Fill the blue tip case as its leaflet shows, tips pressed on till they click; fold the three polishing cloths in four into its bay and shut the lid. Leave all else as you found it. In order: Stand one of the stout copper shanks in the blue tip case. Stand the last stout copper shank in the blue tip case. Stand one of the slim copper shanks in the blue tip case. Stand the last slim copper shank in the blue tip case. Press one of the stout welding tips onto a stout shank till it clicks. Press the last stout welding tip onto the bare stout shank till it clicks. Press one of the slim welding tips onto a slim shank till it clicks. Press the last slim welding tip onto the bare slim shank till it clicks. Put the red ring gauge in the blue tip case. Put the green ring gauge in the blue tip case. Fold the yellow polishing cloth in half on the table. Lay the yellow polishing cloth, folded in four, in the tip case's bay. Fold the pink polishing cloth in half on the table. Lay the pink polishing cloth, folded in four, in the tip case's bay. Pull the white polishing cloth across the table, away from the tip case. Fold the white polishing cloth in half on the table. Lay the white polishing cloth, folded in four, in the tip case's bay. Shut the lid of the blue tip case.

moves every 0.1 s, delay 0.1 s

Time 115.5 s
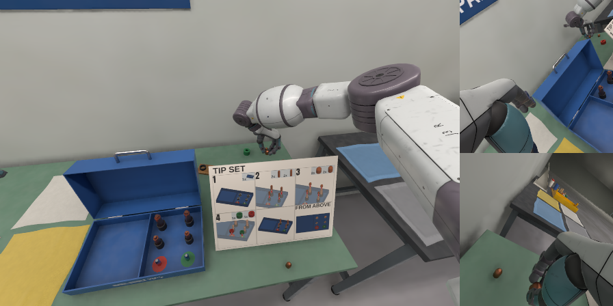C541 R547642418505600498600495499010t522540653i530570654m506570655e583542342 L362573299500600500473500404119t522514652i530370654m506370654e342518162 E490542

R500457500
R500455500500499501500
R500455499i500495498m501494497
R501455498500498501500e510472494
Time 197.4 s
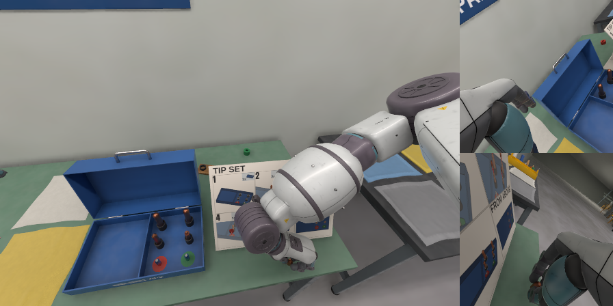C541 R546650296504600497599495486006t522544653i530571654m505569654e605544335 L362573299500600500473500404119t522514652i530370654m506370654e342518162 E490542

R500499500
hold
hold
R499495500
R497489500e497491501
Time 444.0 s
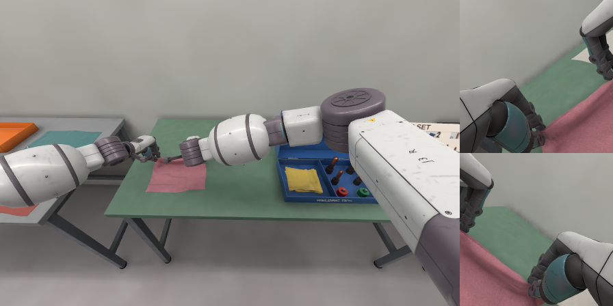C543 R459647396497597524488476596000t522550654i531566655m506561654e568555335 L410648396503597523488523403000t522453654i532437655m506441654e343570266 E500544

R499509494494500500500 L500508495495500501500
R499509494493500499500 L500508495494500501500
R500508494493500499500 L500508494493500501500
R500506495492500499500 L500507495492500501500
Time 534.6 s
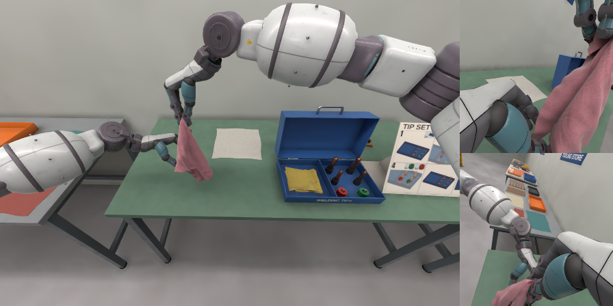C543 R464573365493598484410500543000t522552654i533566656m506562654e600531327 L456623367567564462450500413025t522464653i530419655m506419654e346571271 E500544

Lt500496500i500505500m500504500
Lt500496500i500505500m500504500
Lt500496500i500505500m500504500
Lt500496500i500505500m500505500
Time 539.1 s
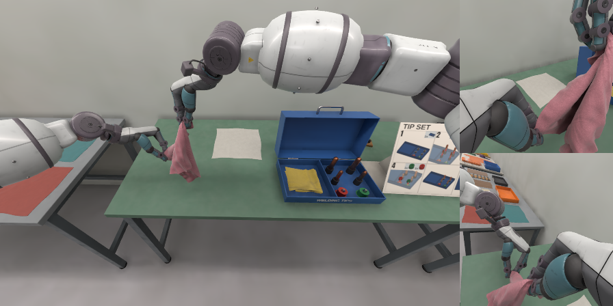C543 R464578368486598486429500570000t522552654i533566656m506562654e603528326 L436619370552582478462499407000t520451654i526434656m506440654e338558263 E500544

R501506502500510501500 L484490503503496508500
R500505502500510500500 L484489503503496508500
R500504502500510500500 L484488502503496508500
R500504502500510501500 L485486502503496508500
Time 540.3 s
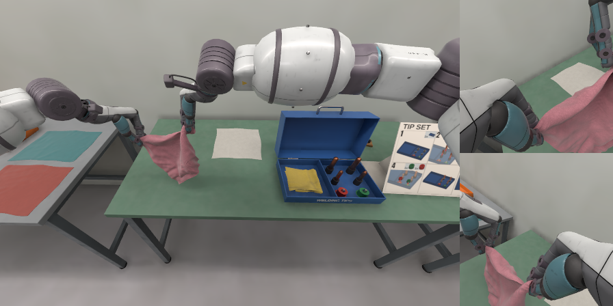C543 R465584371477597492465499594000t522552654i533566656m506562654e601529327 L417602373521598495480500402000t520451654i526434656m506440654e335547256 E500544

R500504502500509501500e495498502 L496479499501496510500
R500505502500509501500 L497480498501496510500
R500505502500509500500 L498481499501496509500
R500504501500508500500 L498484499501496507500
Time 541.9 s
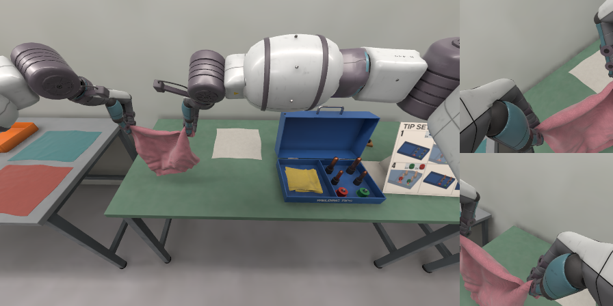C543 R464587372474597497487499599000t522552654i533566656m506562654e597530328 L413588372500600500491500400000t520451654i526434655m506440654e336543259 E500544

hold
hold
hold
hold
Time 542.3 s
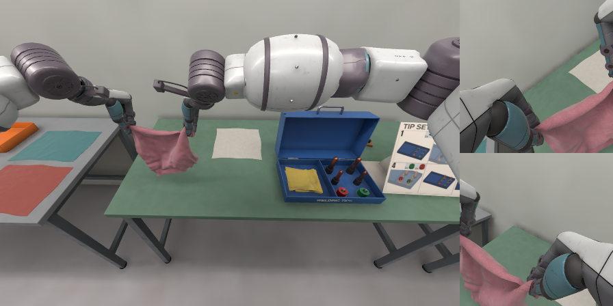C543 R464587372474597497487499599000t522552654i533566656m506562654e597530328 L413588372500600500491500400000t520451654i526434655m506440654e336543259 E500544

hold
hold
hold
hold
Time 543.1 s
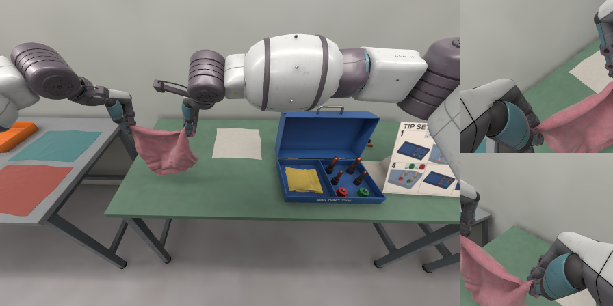C543 R464587372474597497487499599000t522552654i533566656m506562654e597530328 L413588372500600500491500400000t520451654i526434655m506440654e336543259 E500544

hold
hold
hold
hold
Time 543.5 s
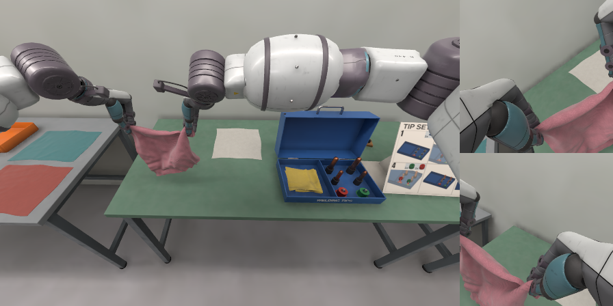C543 R464587372474597497487499599000t522552654i533566656m506562654e597530328 L413588372500600500491500400000t520451654i526434655m506439654e336543259 E500544

hold
hold
hold
hold
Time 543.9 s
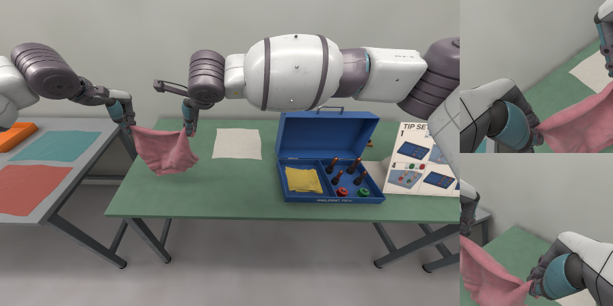C543 R464587372474597497487499599000t522552654i533566656m506562654e597530328 L413588372500600500491500400000t520451654i526434655m506439654e336543259 E500544

hold
hold
hold
hold
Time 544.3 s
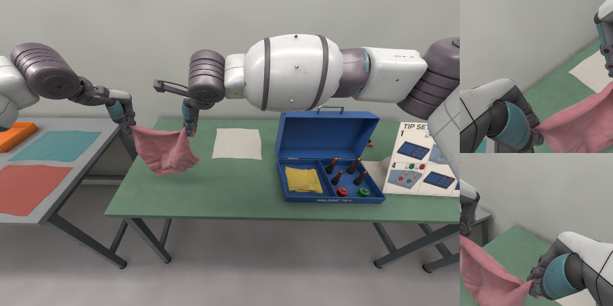C543 R464587372474597497487499599000t522552654i533566656m506562654e597530328 L413588372500600500491500400000t520451654i526434655m506439654e336543259 E500544

hold
hold
hold
L499500500
L498500500
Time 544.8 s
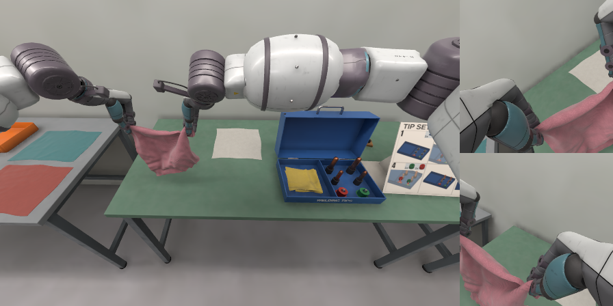C543 R464587372474597497487499599000t522552654i533566656m506562654e597530328 L413588372500600500491500400000t520451654i526434655m506439654e336543259 E500544

L496500500
L496500500
L496500500
L497500500
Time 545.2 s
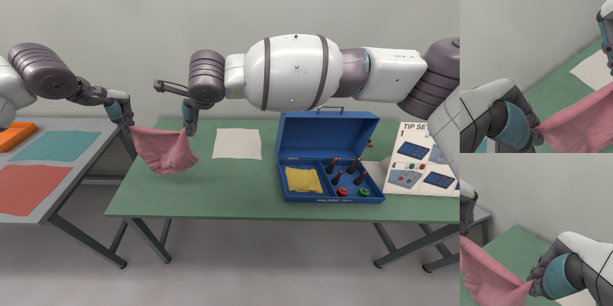C543 R464587372474597497487499599000t522552654i533566656m506562654e597530328 L412588372500600500491500400000t520451654i526434655m506439654e335543258 E500544

L497500500
L497500500e500496499
L496500500
L496500500
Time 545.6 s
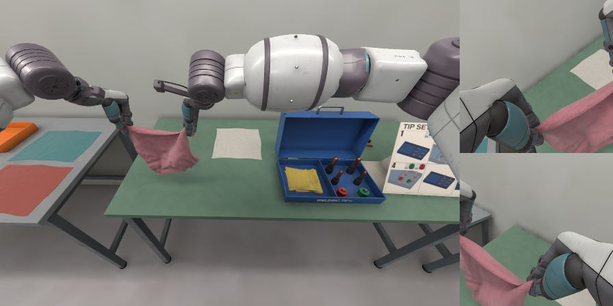C543 R464588373474597497487499599000t522552654i533566656m506562654e597530328 L410588373500600500491500400000t520451654i526434655m506439654e335542257 E500544

L496501500
L501499500
L502499500
hold
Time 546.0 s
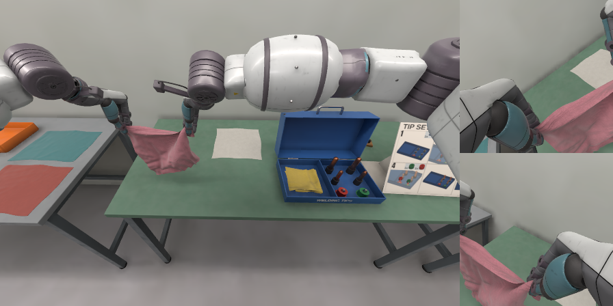C543 R464588373474597497487499599000t522552654i533566656m506562654e597530328 L410588372500600500491500400000t520451654i526434655m506439654e335542257 E500544

hold
hold
hold
hold
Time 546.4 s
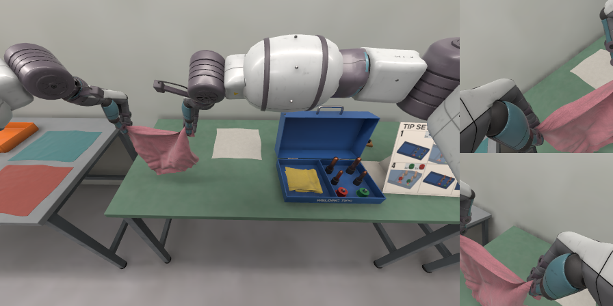C543 R464588373474597497487499599000t522552654i533566656m506562654e597530328 L410588372500600500491500400000t520451654i526434655m506439654e335542257 E500544

hold
hold
R500501498 L500501499
R500502496 L500502497
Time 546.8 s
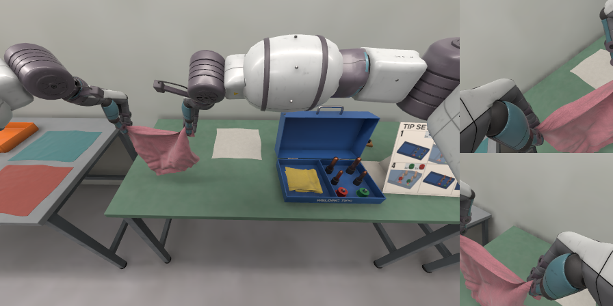C543 R464588372474597497487499599000t522552654i533566656m506562654e597530328 L410588372500600500491500400000t520451654i526434655m506439654e335542257 E500544

R500504493 L499505493
R499506490 L499506489
R499508486 L499508486
R499508485 L499509485
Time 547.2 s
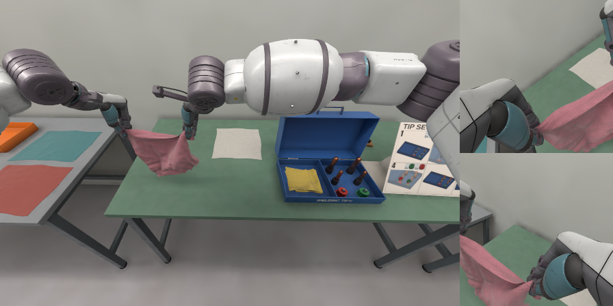C543 R464590368474597497487499599000t522552654i533566656m506562654e597531328 L410591368500600500492500400000t520451654i526434655m506439654e334543254 E500544

R499509484 L500510484
R499509485 L500509485
R499510485 L499509485
R499510484 L499509485
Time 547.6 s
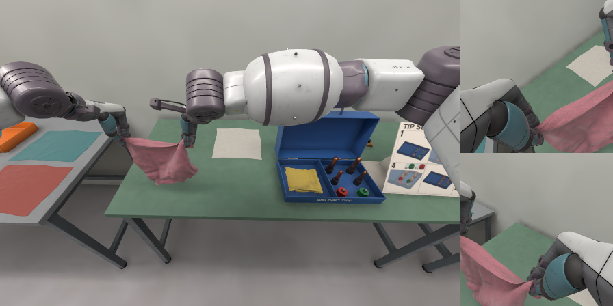C543 R464593363474597498487499599000t522552654i533566656m506562654e597533328 L410594363500600500491500400000t520451654i526434655m506439654e332543249 E500544

R499510484 L499510484
R499509485 L499510485
R499511488 L499511487501501500500
R498513490501500500500 L499513490
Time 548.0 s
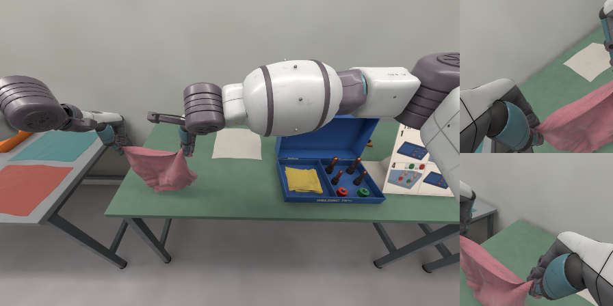C543 R463598356474597497487499599000t522552654i533566656m506562654e597535329 L409599356500600500491500400000t520451654i526434655m506439654e331544244 E500544

R498515493502501500500 L499515493502500499500
R498517496503500500500 L498517497503500499500
R498518499503500501500e498509501 L497518499504500500500
R498518500504500501500 L498518500504500500500
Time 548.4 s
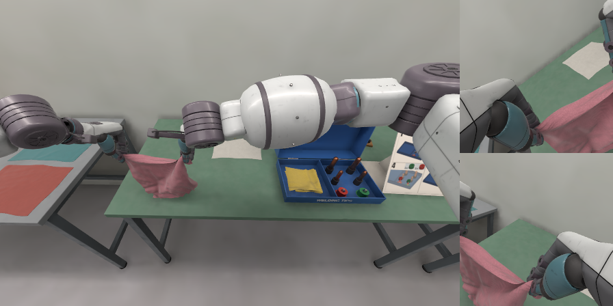C543 R463604354474597501488496599000t522552654i533566656m506562654e596539329 L409605354500600504491504400000t520451654i526434655m506439654e330544239 E500544

R498516502504500500500 L499516502503500499500
R499516505503500500500 L499515505503500499500
R499514509 L499514509
R500513512501500500500 L499514511502500500500
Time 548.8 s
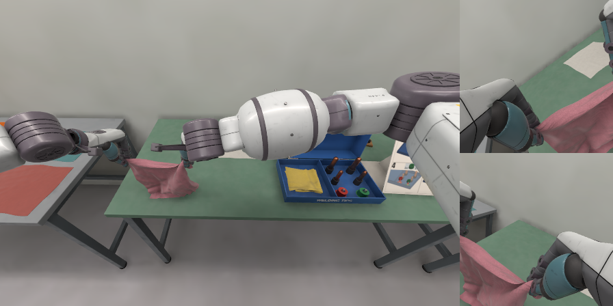C543 R462611355473596505488491599000t522552654i533566656m506562654e595543330 L408612355501600509491509401000t520451654i526434655m506439654e330545238 E500544

R500512514502500500500 L500512513
R500512514 L500511514502500500500
R500511513501500501500 L499511514e502502510
R500511514502500501500 L499511514e503501512
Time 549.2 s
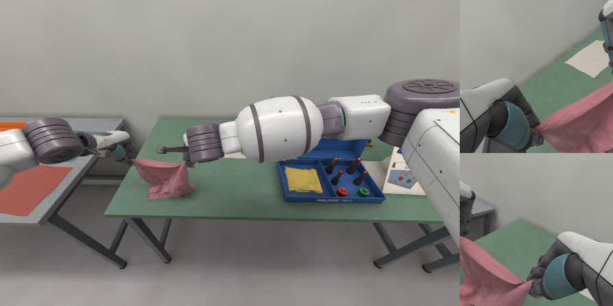C543 R462616361473596507487490599000t522552654i533566656m506562654e594547329 L408617361501599510491511401000t520451654i526434655m506439654e331548242 E500544

R500511514 L500511514501500500500
R500512514 L500512514502500500500
R500511514501501500500 L499512514
R499511514502501500500 L499511514
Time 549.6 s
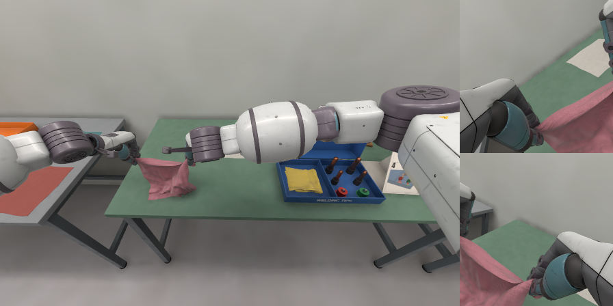C543 R461621367473596508487488599000t522552654i533565656m506562654e594550329 L408622367501599512491512401000t520451654i526434655m506439654e332549247 E500544

R499511514 L499511514501500500500
R500512514 L500511514502500500500
R500511514501500500500 L500511514
R500511515 L500510514
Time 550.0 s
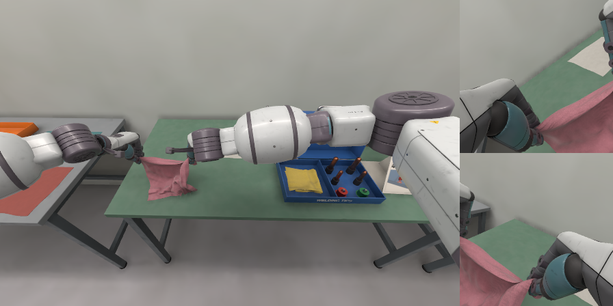C543 R461626373473596510488487598000t522552654i533565656m506562654e593553330 L407627373501599513491514401000t520451654i526434655m506439654e333552251 E500544

R500510514501500501500 L500510515501500500500
R500511515501500501500 L499511515
R500511515 L500511515501500500500
R500511514501500500500 L500510514
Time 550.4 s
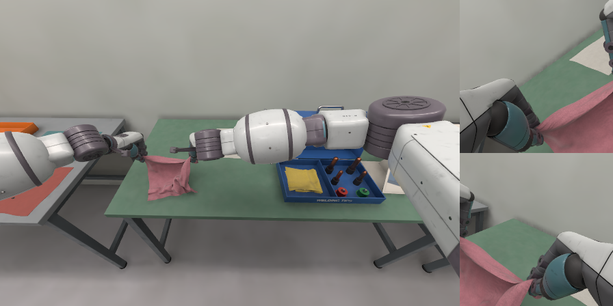C543 R461631380473596511488485598000t522552654i533565656m506562654e591556330 L407631380501599514491514401000t520451654i526434655m506439654e335554256 E500544

R500510514 L500510514501500500500
R500510515501500500500 L500511514
R500510515 L500511515501499500500e505504511
R500510514501500501500 L499511515502499500500e505503511
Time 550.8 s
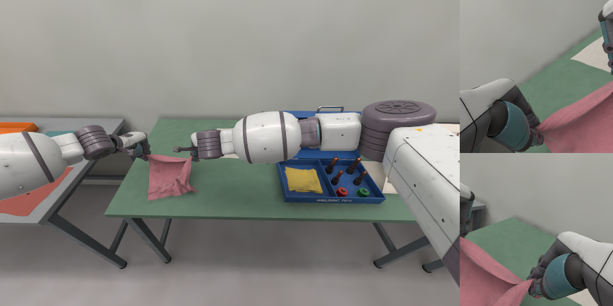C543 R461635386473596512488485598000t522552654i533565656m506562654e590558330 L407636386501599515491515402000t520451654i526434655m506439654e338557261 E500544

R500510515502500501500e496504501 L500510515
R500511515 L499511514
R500510515 L500509515501500500500
R500511514 L500510515
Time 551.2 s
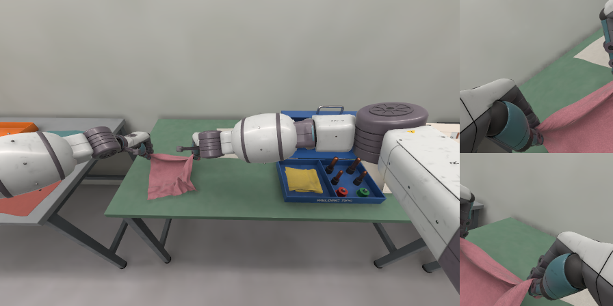C543 R461639392472595513488483598000t522552654i533565656m506562654e587560330 L407640392501599516491516402000t520451654i526434655m506439654e340559266 E500544

R500510515501500500500 L500510515501500500500
R501509516502500500500 L500510515
R501509516 L500509515502500500500
R500508515 L500508516
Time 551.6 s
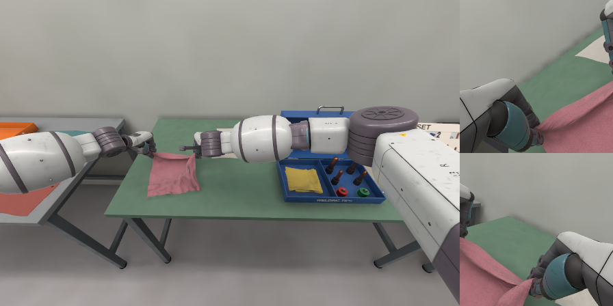C543 R461644400472595514488482598000t522552654i533565656m506562654e584563331 L407645399502598518491518402000t520451654i526434655m506439654e343562272 E500544

R500508515501500500500 L500508516
R501509516 L500509516501500500500
R500509516502500501500 L501509516502500500500
R500508516 L500508515
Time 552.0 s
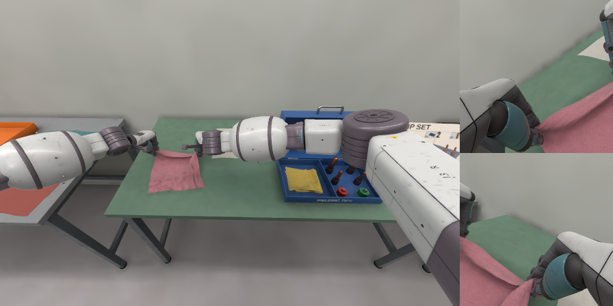C543 R461648406472595515488481597000t522552654i533565656m506562654e582565331 L407648406502598519491519402000t520451654i526434655m506439654e347565276 E500544

R500508516 L500508515e508503511
R500507516501501500500 L499507516501500500500e509502512
R500507516 L500507517e509503512
R501506516 L501507517
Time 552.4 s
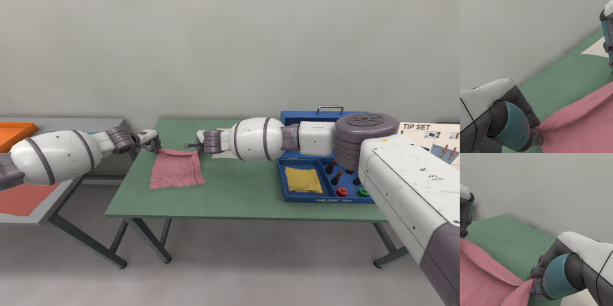C543 R461651413472595516488480597000t522552654i533565656m506562654e579567331 L407652413502598520491520402000t520451654i526434655m506439654e350566281 E500544

R501506515 L500505516
R500503514 L500503514
R500502510 L500502509
R500501505 L501502505
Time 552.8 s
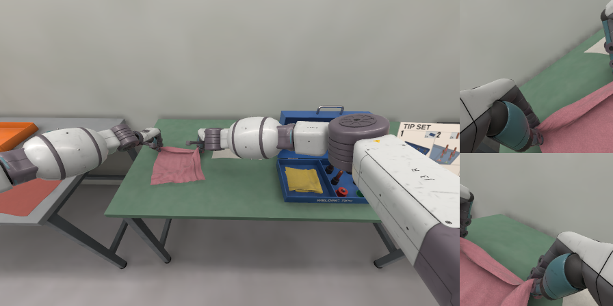C543 R461653419472595516488480597000t522552654i533565656m506562654e575568331 L407654419502598520491520402000t520451654i526434655m506439654e353568285 E500544

R500501502
hold
R500500500
hold
hold
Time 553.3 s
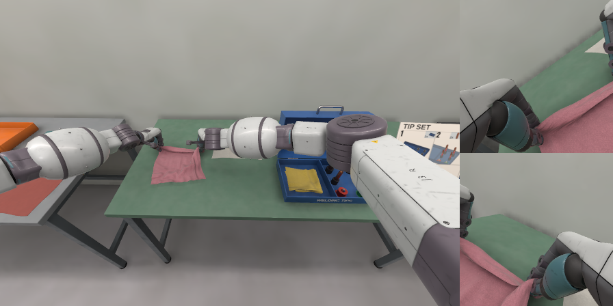C543 R461653420472594517488479597000t522552654i533565656m506562654e575568332 L407654420502598520491521403000t520451654i526434655m506439654e354568286 E500544

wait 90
Rt502527489i496481492
R500500501t501517493i497492496m500500498
Rt500497497i498505498m499512500
Rt500482500i499515500m500513500
Rt500479500i499518500m500519501
Rt500482501i499513500
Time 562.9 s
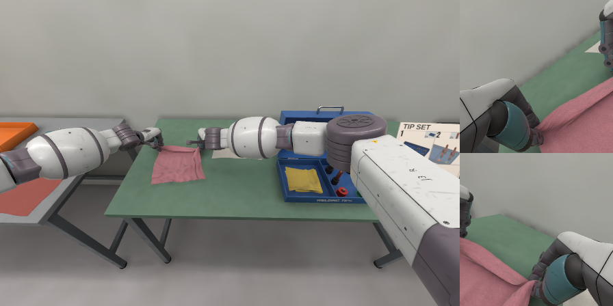C543 R461653420472594517488479597002t521549653i530571655m506571653e574568332 L407654420502598520491520403000t520451654i526434655m506439654e354568286 E500544

Rt500493500i500504499m500507501
Rt500499499i500499499
Rt500501500
R500500501
R500500502
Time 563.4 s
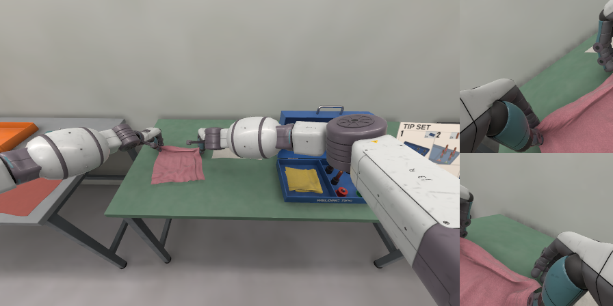C543 R461653420472594517488479597029t521533653i530583654m506583655e574568332 L407654420502598520491521403000t520451654i526434655m506439654e354568286 E500544

R500500503
R500501503
R500501503
R500501503
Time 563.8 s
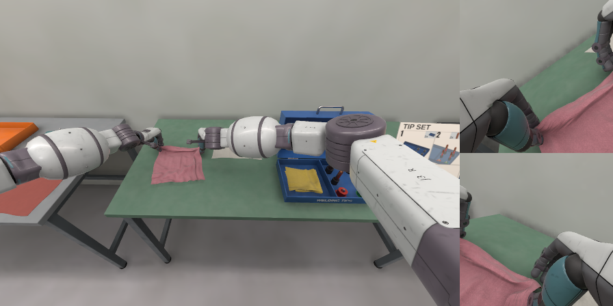C543 R461653421472594517488479597029t521533653i530583654m506583655e574568332 L407654420502598520491521403000t520451654i526434655m506439654e354568286 E500544

R501500504
R501500504
R502500505
R503500506
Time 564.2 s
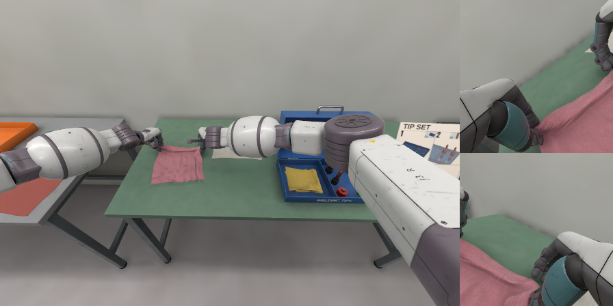C543 R461653423472594517488479597029t521533653i530583654m506583655e573568332 L407654420502598520491520403000t520451654i526434655m506439654e354568286 E500544

R504500506
R504500506
R505500505
R505499505
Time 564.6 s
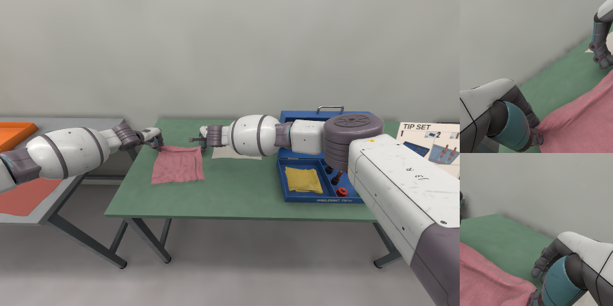C543 R462653425472594517488479597029t521533653i530583654m506583655e573568332 L407654420502598520491521403000t520451654i526434655m506439654e354568286 E500544

R507498505
R508497505
R509497505
R509497505
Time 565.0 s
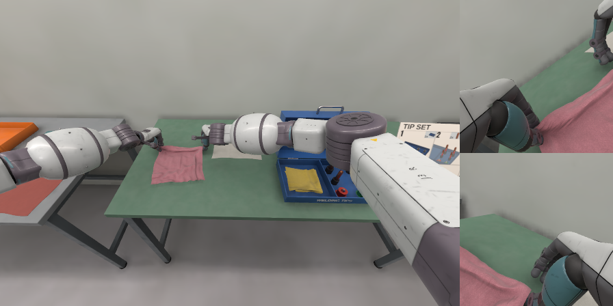C543 R465652427472594517488479597029t521534653i530583654m506583655e574567332 L407654420502598520491521403000t520451654i526434655m506439654e354568286 E500544

R508497505
R508496505
R507494504
R506492504
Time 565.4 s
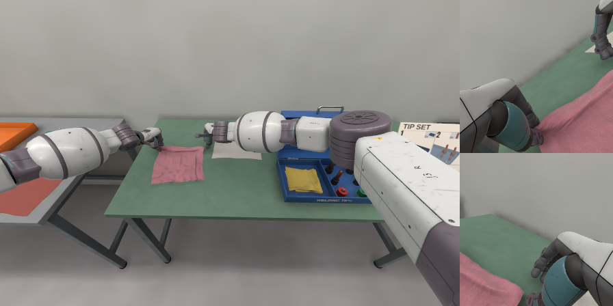C543 R469651429472594517488479597029t521534653i530583654m506583655e577565332 L407654420502598520491521403000t520451654i526434655m506439654e354568286 E500544

R504491504e501490502
R503490504
R500488503
R499488503
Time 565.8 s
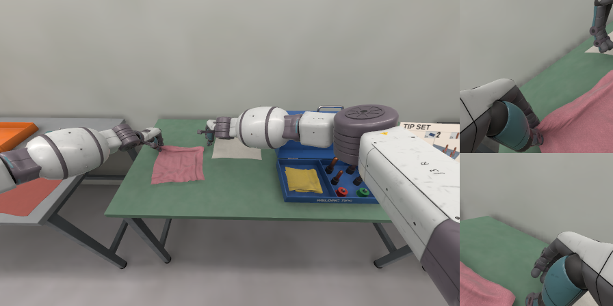C543 R471647431472594517488479597029t521534653i530583654m506583655e577562332 L407654420502598520491521403000t520451654i526434655m506439654e354568286 E500544

R497487503
R497488502
R498492501
hold
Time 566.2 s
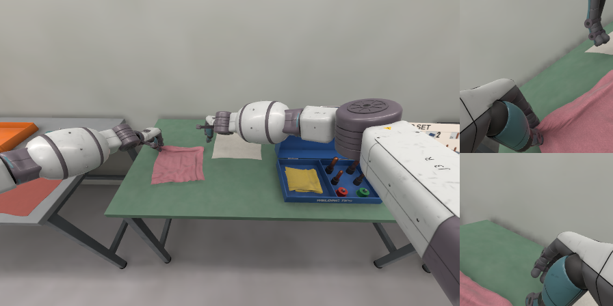C543 R470642432472594517488479597029t521534653i530583654m506583655e577559333 L407654420502598520491521403000t520451654i526434655m506439654e354568286 E500544

hold
Lt504472489i503521492
L500500501t504482493i503513495m500500498
Lt501501497i501493500m500488500
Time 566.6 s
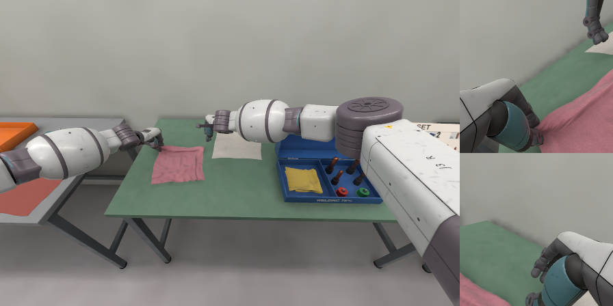C543 R470641432472594517488479597029t521534653i530583654m506583655e577558333 L407654420502598520491520403000t521451654i529435656m506439654e354568286 E500544

L500500501t499515499i497484500m500483501
Lt501518500i498482499m500484501
Lt500516501m500487501
Lt500506500i500495499m500493500
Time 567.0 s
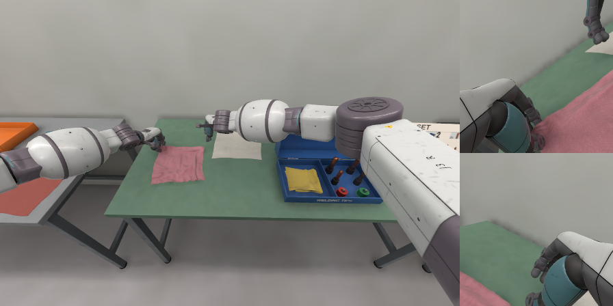C543 R470641432472594517488479597029t521534653i530583654m506583655e577558333 L407654420502598520491521403017t521461653i530423655m506424654e355568287 E500544

Lt500501500i500499500
hold
L500500501
hold
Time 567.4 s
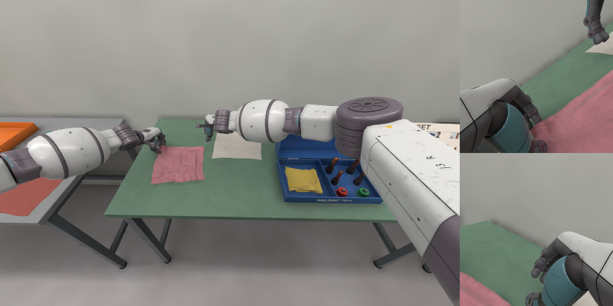C543 R470641432472594517488479597029t521534653i530583654m506583655e577558333 L407654420502598520491521403029t522467653i530417655m506417654e355568287 E500544

L500501502
L499501503
L500501503
L500501503
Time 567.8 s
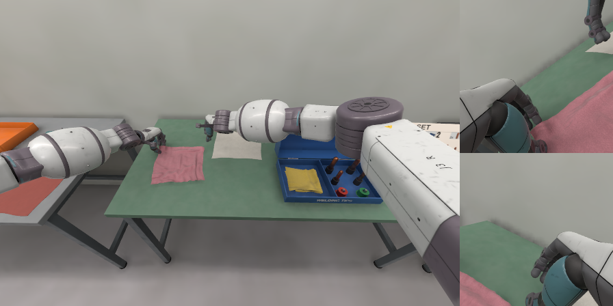C543 R470641432472594517488479597029t521534653i530583654m506583655e577558333 L407654421502598520491521403029t522467653i530417655m506417654e355568287 E500544

L500501504
L499501505
L499501505
L498502505
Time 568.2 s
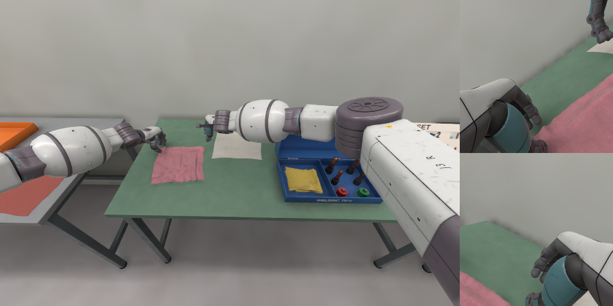C543 R470641432472594517488479597029t521534653i530583654m506583655e577558333 L407655423502598520491520403029t522467653i530417655m506417654e356569288 E500544

L498502506
L498502506
L497502505
L496502505
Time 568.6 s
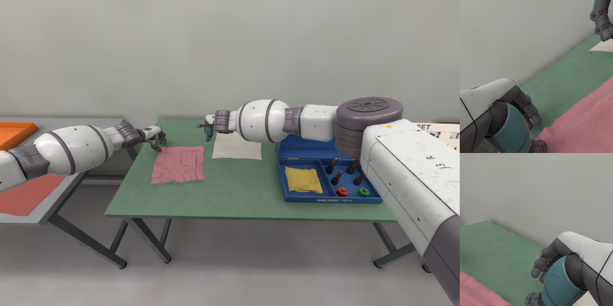C543 R470641432472594517488479597029t521534653i530583654m506583655e577558333 L406655425502598520491520403029t522467653i530417655m506417654e358569290 E500544

L495502505
L494502505
L492503505
L492503505
